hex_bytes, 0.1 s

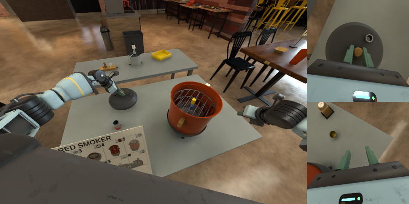R 477 445 293, 26 82 52, 89 1 -45, 46. L -226 519 535, 43 87 24, 50 0 -87, 25. Base. Head 12 49. Camera 627, 0 76 66, 100 0 0

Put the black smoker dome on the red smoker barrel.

8008008008008008009608BA86072F8338047B2FFF800800800800800
